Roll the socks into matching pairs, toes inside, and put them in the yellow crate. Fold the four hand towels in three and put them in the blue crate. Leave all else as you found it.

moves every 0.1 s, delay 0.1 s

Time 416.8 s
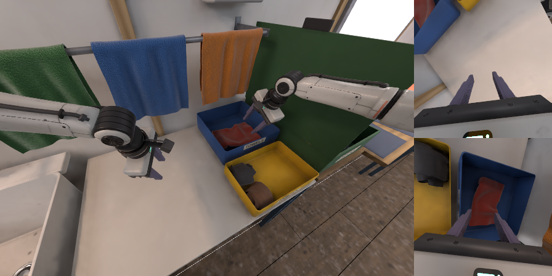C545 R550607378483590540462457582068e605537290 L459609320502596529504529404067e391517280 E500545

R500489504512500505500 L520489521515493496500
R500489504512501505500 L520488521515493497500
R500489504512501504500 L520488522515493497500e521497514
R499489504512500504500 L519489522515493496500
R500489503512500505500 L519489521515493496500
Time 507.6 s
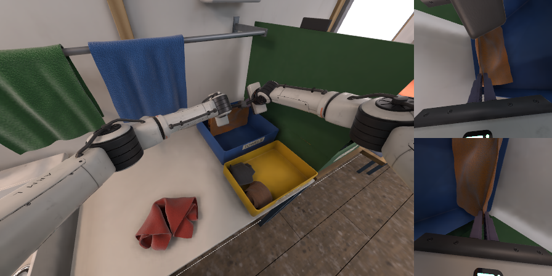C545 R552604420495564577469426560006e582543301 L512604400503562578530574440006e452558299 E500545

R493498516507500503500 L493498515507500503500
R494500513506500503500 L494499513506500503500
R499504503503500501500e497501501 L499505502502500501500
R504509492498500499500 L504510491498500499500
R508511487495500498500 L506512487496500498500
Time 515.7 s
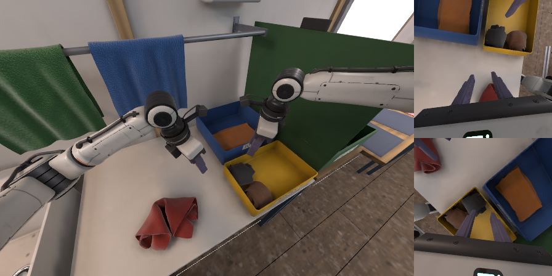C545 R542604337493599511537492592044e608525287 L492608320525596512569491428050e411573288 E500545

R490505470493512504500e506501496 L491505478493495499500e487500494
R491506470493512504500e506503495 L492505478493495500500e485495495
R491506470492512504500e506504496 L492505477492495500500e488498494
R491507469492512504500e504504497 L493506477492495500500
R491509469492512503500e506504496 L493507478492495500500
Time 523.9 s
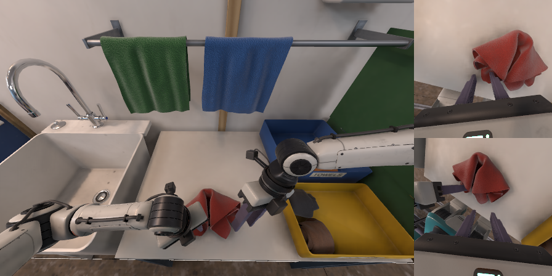C545 R527621278473593476589534531044e615535282 L489645278513599507586485549040e407592269 E500545

L502499501
L502500501500500500495
hold
L501500501500500500495
L502500501
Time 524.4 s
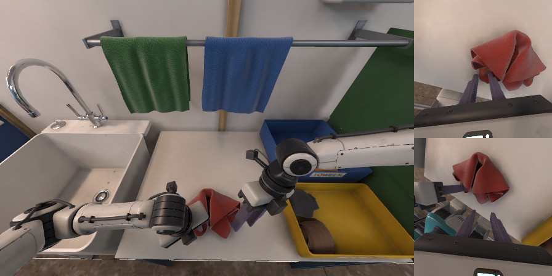C545 R527621278473593476589534531044e615535282 L490644278513599507586485549025e408593270 E500545

L502500501500500500495
hold
L501500501500500500495
L502500501
L502500501500500500495
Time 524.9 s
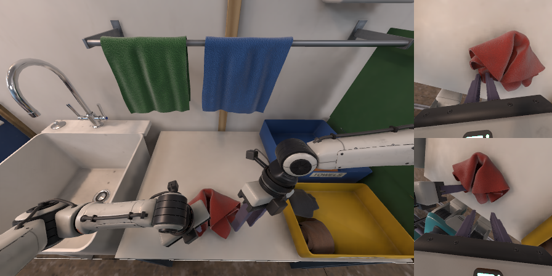C545 R527621278473593476589534531044e615535282 L491644279512599507586485549015e409593270 E500545

L502500501
L502500501500500500497
L502500501
L502500500500500500497
L502500500
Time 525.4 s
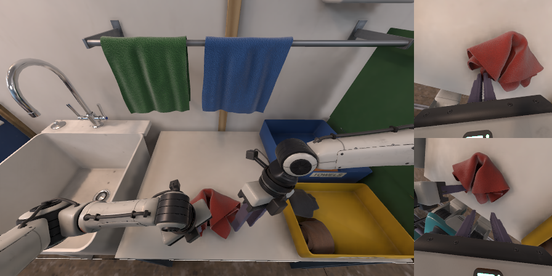C545 R527621278473593476589534531044e615535282 L492644279512599507586486549005e410593271 E500545

L501500501
L501500501
L502500501
L502500501500500500505
hold
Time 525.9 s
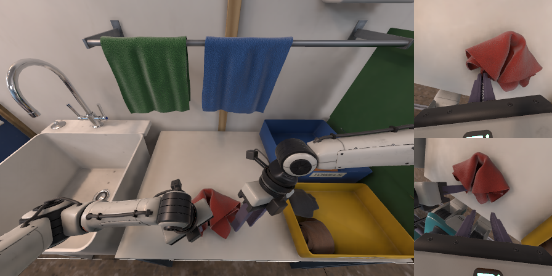C545 R527621278473593476589534531044e615535282 L493644280512599507586486549003e411593271 E500545

hold
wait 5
R500501500500501500500 L499497500500507500500
R499502500501503499500 L498495500501514500500
R499502500501504499500 L497494500501517501500
R499502500501503499500 L497495499501517501500
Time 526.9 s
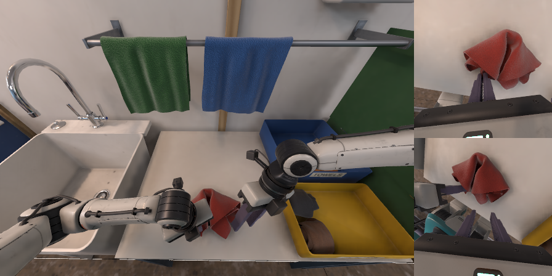C545 R527622278473594477590533529044e615535282 L493643280513599507591485539004e410592273 E500545

R499503500502503499500 L497495499501517501500e495489508
R498503500502503499500 L497495500502517501500e495488508
R499502500501503499500 L497495500502517501500
R499502500501503499500 L496496500501516501500
R499502500501504499500 L496496500501516500500
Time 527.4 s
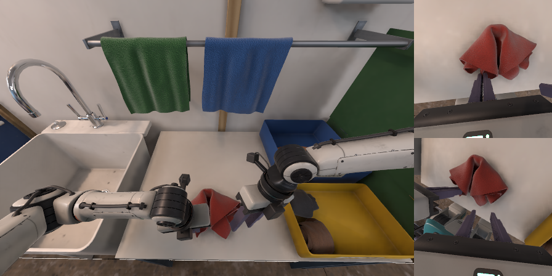C545 R526623278474595482592530524044e615535283 L491641279513599505599486507004e408586276 E500545

R499502500501504499500 L496496499501517500500
R499503499501503499500 L496496500501517501500
R499503500501503499500 L495496500501517501500
R499502500501503499500 L495497500502516500500
R499502500502503499500 L495497499502516500500
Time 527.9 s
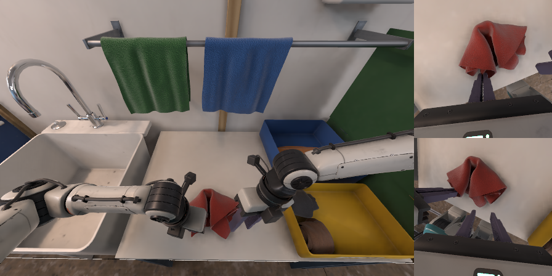C545 R525625278474596485594528519044e613536284 L489638279514599503596488475004e405582279 E500545

R498505500502505498500 L495497500502517500500
R497508500501506497500 L495497500501517500500
R496508500501506497500 L495498499501517500500
R496508500502507497500 L494498500502517500500
R496508499502507497500 L494498500502516501500
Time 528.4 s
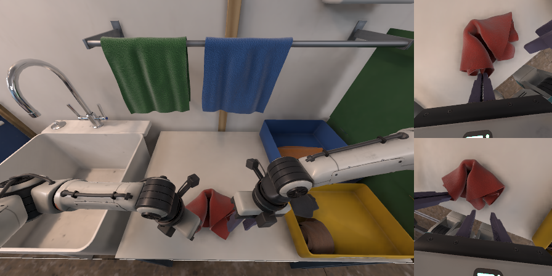C545 R524628278477597490597524510044e610537287 L486637279515599502583489445004e401577279 E500545

R495508500502507498500 L494498500501516501500
R496509500502507498500 L494499500501517500500
R496509499501506497500e487504509 L493499500502517499500e491489500
R496508500501506497500e485503509 L493499500502516500500
R496508500502507497500 L493499500501516500500
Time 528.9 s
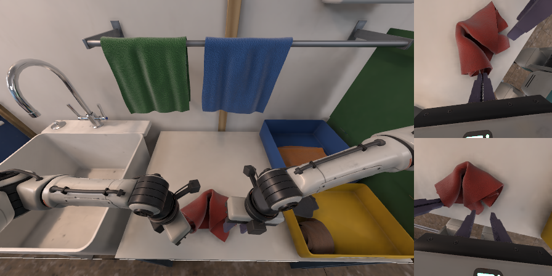C545 R522633278482598496598518498044e604540291 L482636279515599501561491421004e397572279 E500545

R496508500502507497500 L493500500501517500500
R495508500502506497500 L493500500502517500500
R495508500502506497500 L493500500502517499500
R496508500501506498500 L493500500502515499500
R498504500501504499500 L495500500501509500500
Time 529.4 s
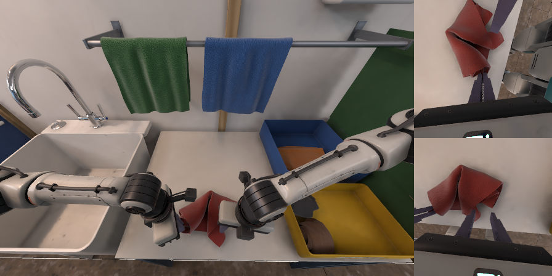C545 R520637278487599501598513487044e596545296 L479636279515599499536494407004e393568278 E500545

R499501500
hold
R500500500
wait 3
R500500499
hold
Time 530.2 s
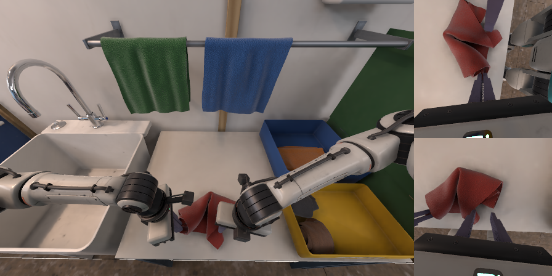C545 R519639278488599503598512483044e594546296 L477636279515599499525495403004e392567278 E500545

hold
hold
R497500496497502501500
R494499492494503501500
R492499491494503501500
R491500491494503502500
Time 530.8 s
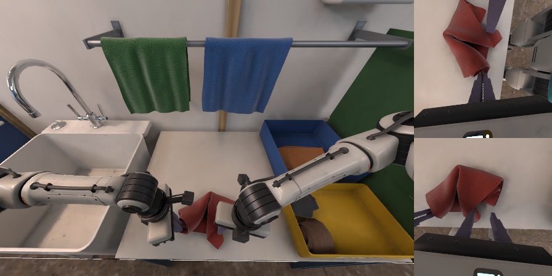C545 R517639276488599499597512480044e594547296 L477636279515599499525495403004e392567278 E500545

R492500491493503502500
R493500491494502502500
R495505494496501501500
R497509497
R498511498e494504502
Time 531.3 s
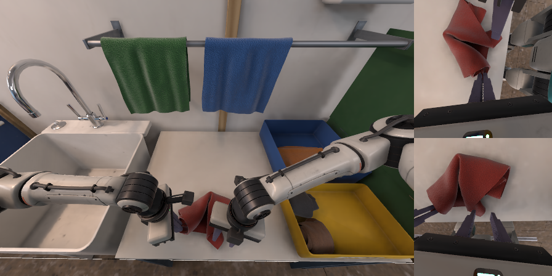C545 R513639271485598489596512474044e593549296 L477636279515599499525495403004e392567278 E500545

R499511499
R499508501
R500505500
R500505500
R500504500
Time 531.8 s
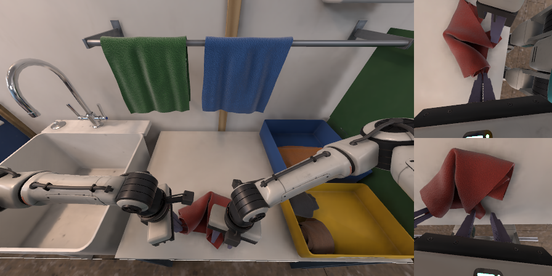C545 R513644271485598488596512474044e591551297 L477636279515599499525495403004e392567278 E500545

R500502500
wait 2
R500501500500500500495
R499501500
R498501500
hold
R497501501
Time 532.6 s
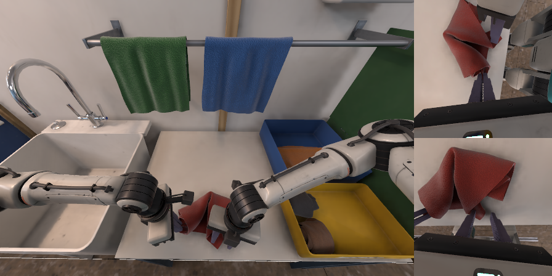C545 R513645271485598488596511474043e590552297 L477636279515599499525495403004e392567278 E500545

R498501501500500500495
R497501501
R498500500500500500495
R498500500
R498501500500500500495
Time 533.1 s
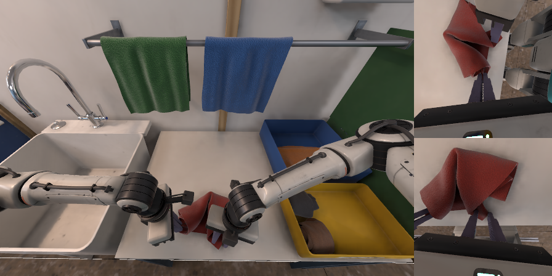C545 R511645271485598489596512474029e590552297 L477636279515599499525495403004e392567278 E500545

R498501501
R498500501500500500495
hold
R499501501500500500495
R498501501
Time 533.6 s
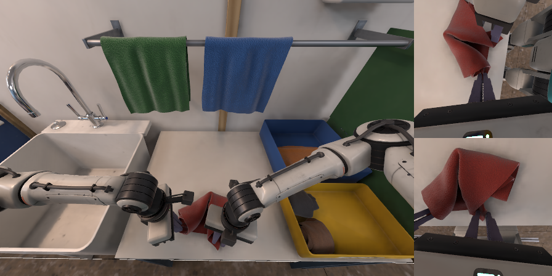C545 R511645271485598489596512474019e589552297 L477636279515599499525495403004e392567278 E500545

R498501500500500500496
R498501500
R499501500500501500497
R498501501
R498501501500500500497
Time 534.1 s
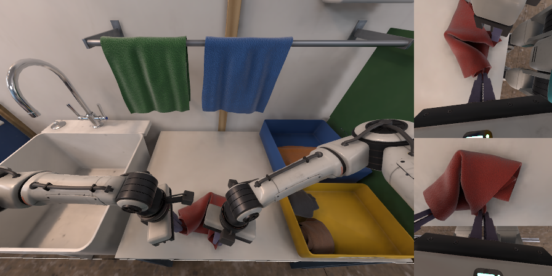C545 R510645272484598489596512474006e588553298 L477636279515599499525495403004e392567278 E500545

hold
R498501501
hold
R498501501
R498501501500500500505
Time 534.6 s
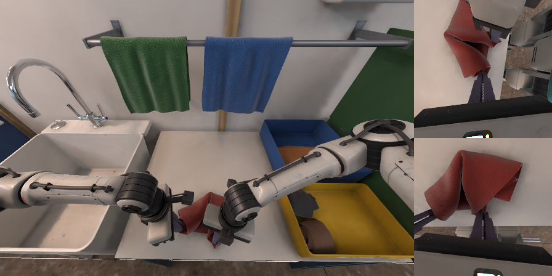C545 R509645272484598489596512474004e587553298 L477636279515599499525495403004e392567278 E500545

R498501500
R498501500
hold
hold
hold
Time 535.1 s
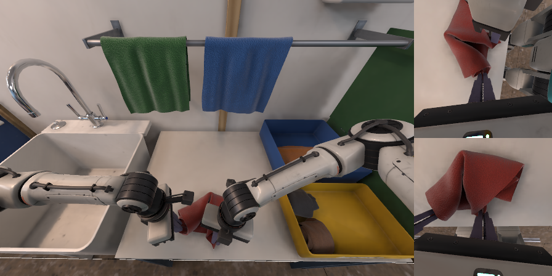C545 R508645272485598489596512474004e587553298 L477636279515599499525495403004e392567278 E500545

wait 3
R502498501501493500490 L500498500500502500490
R505495503502486500500 L500497500501503501500
R506493503503483500500 L500496501501503502500
R506492503504483500500 L500496501
R506492503504483500500e499486502 L500496501500502501500
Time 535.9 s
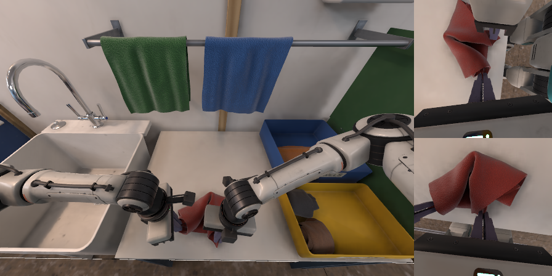C545 R510642273486599490599513494004e587550299 L477634279514599499522496403003e393567279 E500545

R506493503503483500500e500485502 L500495501500503501500
R507493504503483500500 L500495502501503502500
R507492504503483499500 L500495502501503502500
R506491504503484499500 L500495502500503501500
R505492504503484500500 L499495502500503501500
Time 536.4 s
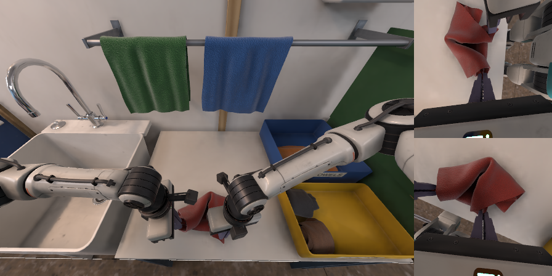C545 R514638275489599492595512527004e588542299 L477631280511599499518497402003e394565281 E500545

R506492505502483500500 L500495502501503502500
R507492505502483499500 L501495502501503502500
R506491505503484499500 L500494503
R506491504503484499500e501485500 L499494503500502501500
R506491505502483499500 L499494504500503502500
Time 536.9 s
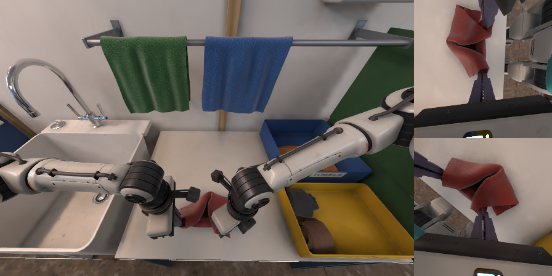C545 R517633278492600494582510556004e589537299 L477628281509600499514498401003e396563283 E500545

R506492506502483499500 L500494504501503502500
R507492506502483499500 L501494504501503501500
R507490505502483499500 L500493504500503501500
R506490506502483499500 L499493504500503502500
R506490507502483499500 L499493504500503502500
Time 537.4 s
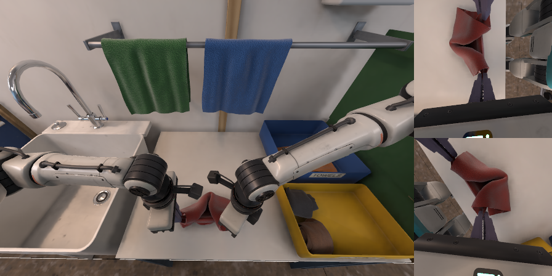C545 R520629281495600496560506580004e590531298 L477626284506600500508499400003e398561285 E500545

R506490506502484499500 L500493505501503501500
R506490506502484499500 L500492504501503501500
R507490506502483498500 L500492504500503502500
R507490507502483498500 L500492506500502502500
R507490507501483498500 L499492506500502502500
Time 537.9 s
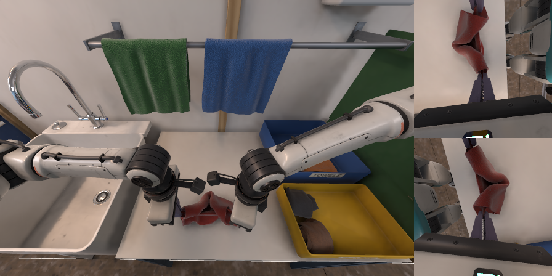C545 R523624284497600498534503594004e593526296 L477622286504600500504500400003e400559288 E500545

R506490507501483498500e503490496 L499492505500503502500
R507489508502483498500e503489495 L499492506500503502500
R507488508502485498500e505490495 L499490507501502502500
R504481511503491499500e505486493 L499483510503502501500
R502474514505497499500 L499475514506501501500
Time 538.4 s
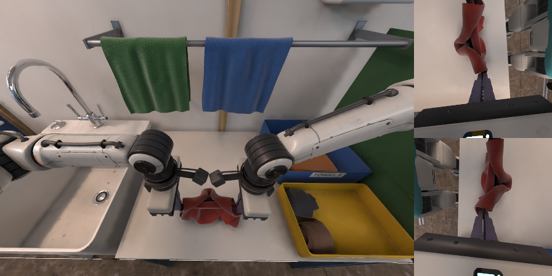C545 R527616289500600501502499600004e595520293 L477615290501600501499501400003e402555290 E500545

R502471515506499499500 L498472515506500501500
R502471516507500499500 L498471516506500501500
R502471516507500499500 L498471516507500501500
R502471516507500500500 L498471516507500501500e501479503
R502471515506501500500e505483489 L499471516506500500500e500479502
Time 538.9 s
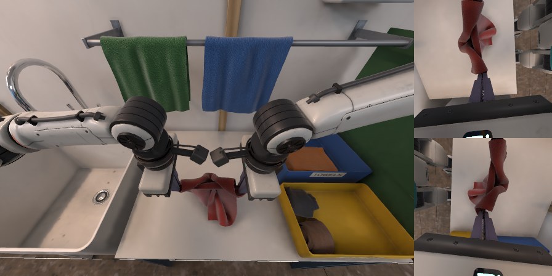C545 R527601297500599512500488599004e598510289 L477601298501599512499512401003e403546292 E500545

R502471516506501499500e501488493 L499471516507500500500e499474500
R502471517507500499500e501485491 L497471516507500501500e499470499
R502471516507500499500 L497471516507500501500e501476499
R502472517508501499500 L498473517508499501500e501481499
R502475518509501499500 L498475519509499501500e501484499
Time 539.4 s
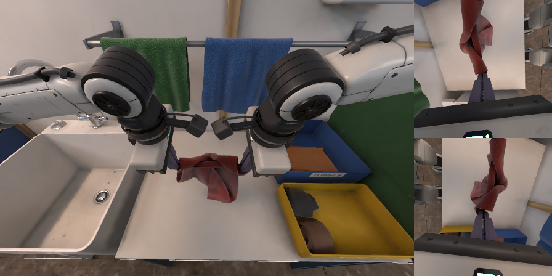C545 R527584306500597525500475597004e600503283 L477584307502597525499525403003e402533292 E500545

R502476519509501500500 L498475519509500501500e500477496
R502475519509501500500 L498475519509500500500e498473493
R502474518510501499500 L498475518509499500500
R502474519510501499500 L498475518509499500500
R502475519509500499500 L498476519510499501500
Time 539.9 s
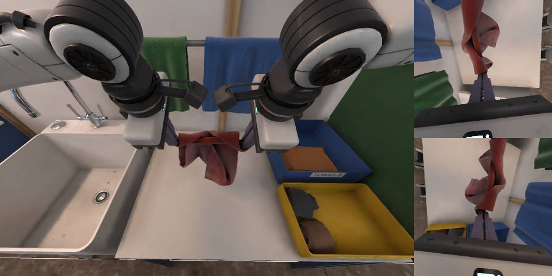C545 R527569316500591540500460591004e601497279 L477569317502592540499540408003e402522290 E500545

R502475519509500500500 L498476519510499501500
R502475519510501500500 L498475519509500501500
R502475519510501499500 L498475519509500501500
R502474521511501499500 L497474522511499500500
R502473524512501500500e499492494 L498473524512499500500
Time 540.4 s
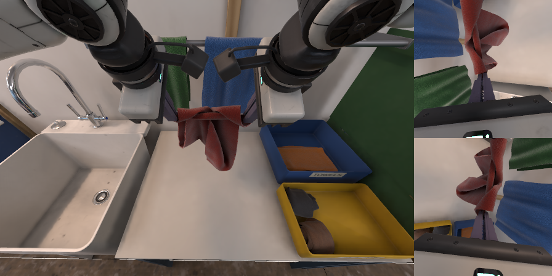C545 R527556326500583555499445583004e601494276 L477556327502584555499555416003e403517289 E500545

R502473525512501500500e499492494 L498474525512499500500
R502473526512501500500e498494495 L498474526512499500500
R502474526512501500500 L498474526513499501500
R502474524512501500500 L498474525512499501500
R502478518511501500500 L498478519510499500500
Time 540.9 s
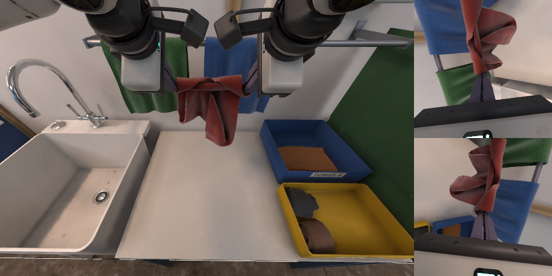C545 R527543338500572570500430572004e600491274 L477543339502572570499570428003e403513288 E500545

R502483513509501500500 L497484513508499500500
R501486511507501500500 L497486511508499500500
R501487511507501500500 L497486511507499500500
R502486510507501500500 L498487510507499500500
R502487509506500500500 L498488510507499500500
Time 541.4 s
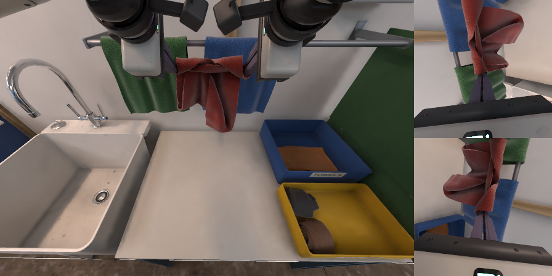C545 R527533346500559581499419559004e600490273 L477532347502560580500580440003e404511287 E500545

R502492506504500500500 L498492506
R502497503
hold
hold
hold
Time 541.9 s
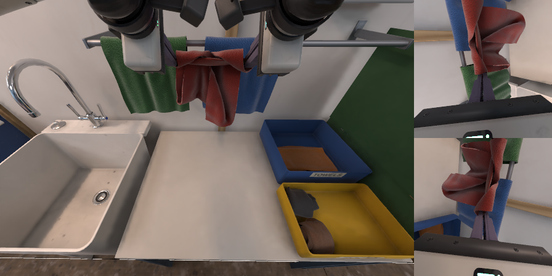C545 R527530348500556583499417556004e600490273 L477530349502556583500583444003e404511287 E500545

hold
hold
hold
hold
hold
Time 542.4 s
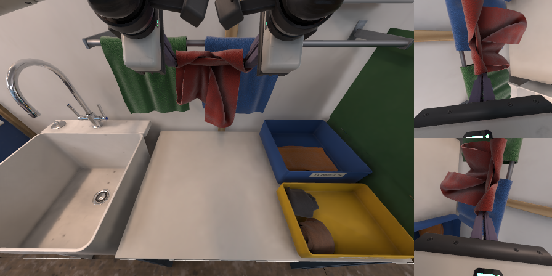C545 R527530348500556583499417556004e600490273 L477530349502556583500583444003e404511287 E500545

hold
hold
hold
hold
hold
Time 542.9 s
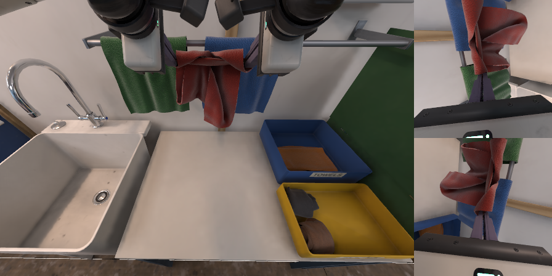C545 R527530348500556583499417556004e600490273 L477530349502556583500583444003e404511287 E500545

hold
hold
hold
L497500501501499500540
L497500501501499500540
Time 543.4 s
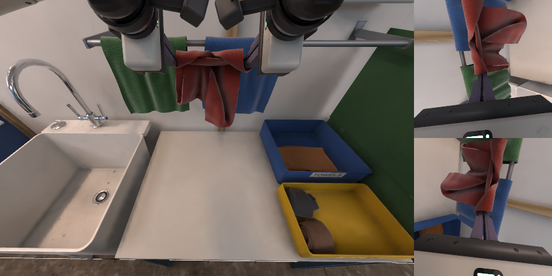C545 R527530348500556583499417556004e600490273 L477530349502556583500583444003e404511287 E500545

L497500501500499500540
L499500501500500500536
hold
hold
R499499500
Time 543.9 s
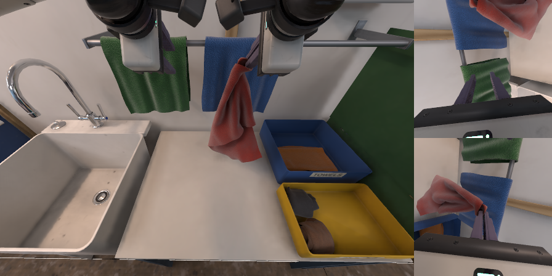C545 R528530348501556583499417556004e600490273 L476530349502556583500583444050e403511287 E500545

hold
hold
hold
hold
hold
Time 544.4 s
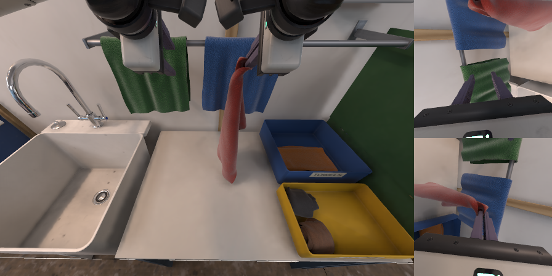C545 R528530348500556583499417556004e600490273 L477530349502556583500583444050e403511287 E500545

L499501499
R498497499 L493502496499502499500
R497495497 L487503493499505497500e476507487
R495494496 L483503492499506495500
R496494497 L483503492498506495500
